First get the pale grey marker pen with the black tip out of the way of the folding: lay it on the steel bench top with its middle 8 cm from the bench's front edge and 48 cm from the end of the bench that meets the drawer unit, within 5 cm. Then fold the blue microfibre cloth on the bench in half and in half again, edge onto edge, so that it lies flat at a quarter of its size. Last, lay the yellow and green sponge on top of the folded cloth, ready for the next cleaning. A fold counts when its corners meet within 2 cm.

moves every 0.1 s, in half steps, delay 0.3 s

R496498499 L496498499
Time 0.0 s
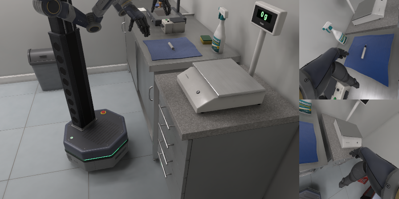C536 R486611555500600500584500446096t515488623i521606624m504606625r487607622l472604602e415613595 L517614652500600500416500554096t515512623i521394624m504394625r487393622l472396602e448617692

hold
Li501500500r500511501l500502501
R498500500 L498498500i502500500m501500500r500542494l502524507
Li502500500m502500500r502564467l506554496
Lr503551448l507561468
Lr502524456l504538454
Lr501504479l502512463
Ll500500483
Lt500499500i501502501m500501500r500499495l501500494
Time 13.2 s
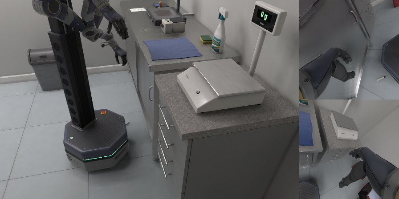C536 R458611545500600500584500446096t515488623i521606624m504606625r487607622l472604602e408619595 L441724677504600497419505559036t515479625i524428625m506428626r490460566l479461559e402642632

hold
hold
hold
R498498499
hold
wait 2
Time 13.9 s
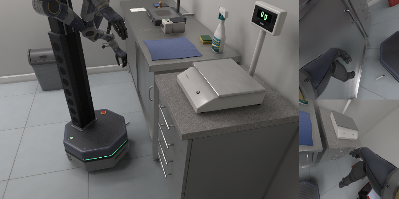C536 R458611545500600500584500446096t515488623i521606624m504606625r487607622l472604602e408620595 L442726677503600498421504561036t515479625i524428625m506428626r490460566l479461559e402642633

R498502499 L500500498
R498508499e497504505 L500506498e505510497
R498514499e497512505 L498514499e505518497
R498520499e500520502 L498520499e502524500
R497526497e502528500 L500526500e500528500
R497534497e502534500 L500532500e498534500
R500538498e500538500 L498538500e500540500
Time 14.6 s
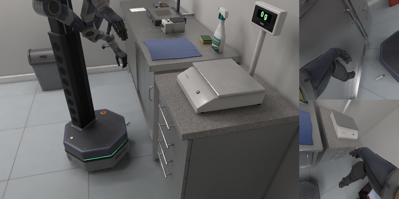C536 R458613545500600500584500446096t515488623i521606624m504606625r487607622l472604602e407621595 L442728677503600498421504561036t515479625i524428625m506428626r490460566l479461559e403644633

R500544500e496544499 L498544499e500542502
R498550499e491548498 L500548498e503542503
R498550499e493548497 L500548500e503542503
R498544499e498546499 L500544500e500542502
R498540500e500542500 L500540498e500542500
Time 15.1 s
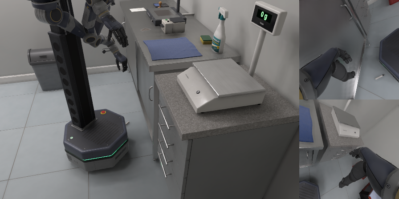C536 R458623545500600500584500446096t515488623i521606624m504606625r487607622l472604602e407631595 L441738677503600498421504561036t515479625i524428625m506428626r490460566l479461559e403654633

R498538499e502540500 L498538499e500540498
R498538499e500540500 L498538499e500540500
R498538499e500538502 L500536500e500540500
R498540499e500540502 L500538500e500540500
R500542498e500542500 L500542500e500540500
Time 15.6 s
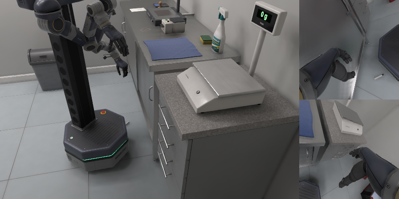C536 R458635545500600500584500446096t515488623i521606624m504606625r487607622l472604602e406643595 L441750677503600498421504561036t515479625i524428625m506428626r490460566l479461559e403665633

R500540498e500540500 L498540499e500540500
R498538499e502538500 L498536499e500540498
R498540499e500542500 L500540500e500540500
R498540499e500542500 L500540500e500540502
R498538500e500540500 L500538498e500540500
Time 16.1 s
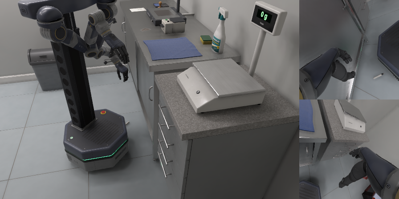C536 R458646545500600500584500446096t515488623i521606624m504606625r487607622l472604602e406654595 L441761677503600498421504561036t515479625i524428625m506428626r490460566l479461559e403676633

R498538500e500538502 L498538499e500540498
R500538498e502538501 L498538500e500540500
R500538498e502538500 L500538500e500540500
R498538499e500540500 L500538500e500540500
R498540499e500540500 L500538498e500540500
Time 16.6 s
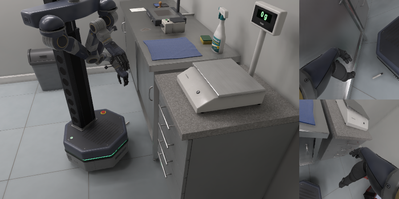C536 R458657545500600500584500446096t515488623i521606624m504606625r487607622l472604602e406665595 L441772677503600498421504561036t515479625i524428625m506428626r490460566l479461559e403687633

R498540499e500540500 L500538498e498540500
R498542499e498542500 L498540500e500540500
R498540499e500540500 L498540500e500540500
R500538500e502538500 L500538498e500540500
R500540500e500540500 L500540500e500540500
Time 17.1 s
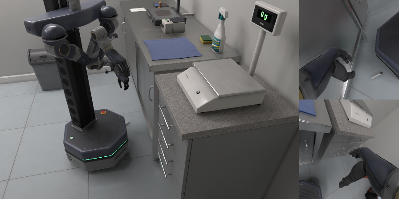C536 R458668545500600500584500446096t515488623i521606624m504606625r487607622l472604602e406676595 L442783677503600498421504561036t515479625i524428625m506428626r490460566l479461559e403698633

R498540499e500540500 L498540500e500540500
R498540499e500542500 L500540500e500540500
R498538499e502538501 L500538500e500540498
R500542498e500542500 L500540498e500542500
R500542500e500542500 L500540498e500542500
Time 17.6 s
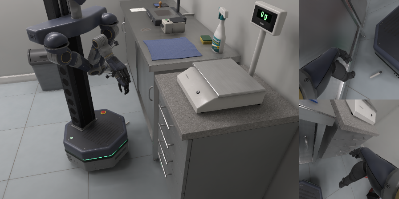C536 R458679545500600500584500446096t515488623i521606624m504606625r487607622l472604602e406687595 L441794677503600498421504561036t515479625i524428625m506428626r490460566l479461559e403709634

R498540500e500540500 L498540500e500542500
R498540499e500540500 L498540500e500542500
R498540499e500542500 L500540500e500540500
R500540498e500540500 L500538500e500540500
R500540498e500540500 L500538498e500540500
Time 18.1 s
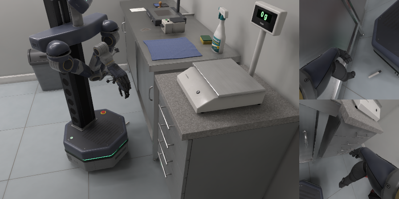C536 R458690545500600500584500446096t515488623i521606624m504606625r487607622l472604602e406698595 L441805677503600498421504561036t515479625i524428625m506428626r490460566l479461559e403721633

R498538499e500540500 L500538498e500540500
R498538500e500538500 L500538500e500540500
R498536500e502538501 L500536500e500540500
R500534498e505534503 L500534500e498540499
R500528498e509528504 L498528500e497538497
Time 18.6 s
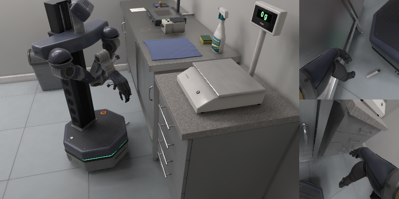C536 R458701545500600500584500446096t515488623i521606624m504606625r487607622l472604602e406709595 L441816677503600498421504561036t515479625i524428625m506428626r490460566l479461559e403732633

R500520498e507522503 L498520500e497528497
R498514499e502516500 L498514500e500516498
R498508499e498510500 L500508498e500508500
hold
hold
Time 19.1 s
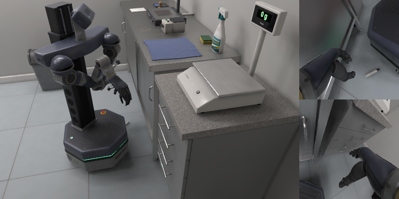C536 R458710545500600500584500446096t515488623i521606624m504606625r487607622l472604602e408718595 L441825677503600498421504561036t515479625i524428625m506428626r490460566l479461559e403742633

hold
R498504500 L498502500
R500512500e498512500 L500510500e500510502
R500524498e500524500 L500524500e500524500
R498536499e500536500 L500536500e500536500
R498546499e495546497 L500544500e502542501
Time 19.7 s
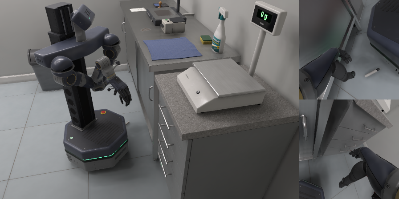C536 R458711545500600500584500446096t515488623i521606624m504606625r487607622l472604602e407719595 L441826677503600498421504561036t515479625i524428625m506428626r490460566l479461559e403743633

R500552500e493552496 L500550500e503542503
R500546500e495546497 L500546500e502542501
R498540499e500540500 L500540500e500540500
R498540499e500540500 L500540500e500540500
R500540500e500542500 L500540500e500540500
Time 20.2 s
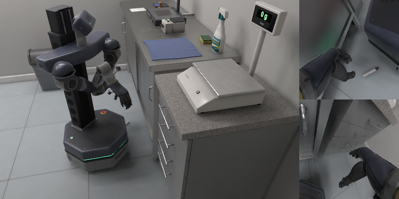C536 R458722545500600500584500446096t515488623i521606624m504606625r487607622l472604602e406730595 L441836677503600498421504561036t515479625i524428625m506428626r490460566l479461559e403752633

R500540500e500542500 L500540500e500540500
R498540499e500540500 L500540500e500540500
R498540499e500540500 L498540499e500540500
R500538500e500538502 L500536498e500540498
R500538500e500538502 L500536500e500540498
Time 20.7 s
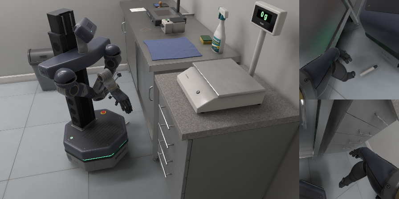C536 R458733545500600500584500446096t515488623i521606624m504606625r487607622l472604602e406741595 L442848677503600498421504561036t515479625i524428625m506428626r490460566l479461559e403763634

R498540499e500540500 L500540500e500540500
R498540499e500540500 L500540500e500540500
R500536500e504536501 L500534500e500540498
R500526500e511528504 L500524500e497538495
R498512499e509514504 L498514500e497524497
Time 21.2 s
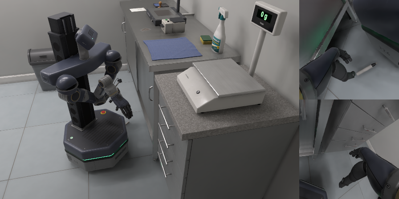C536 R458744545500600500584500446096t515488623i521606624m504606625r487607622l472604602e406752595 L441859677503600498421504561036t515479625i524428625m506428626r490460566l479461559e403774633

hold
R500500500
R500502500
hold
hold
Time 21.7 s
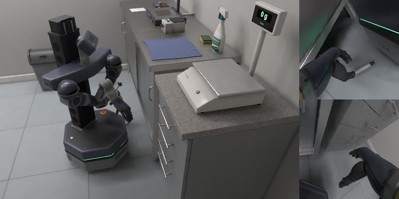C536 R457749545500600500584500446096t515488623i521606624m504606625r487607622l472604602e408757596 L441864677503600498421504561036t515479625i524428625m506428626r490460566l479461559e403782633

Lt500501500i500498501m500501499
Lt499509501i498489502m499511492
Lt500521501i496479501m499525475
Lt500528499i495472498m499526463
Lt500525497i494477496m501514463
Lt500515497i495487497m501503476
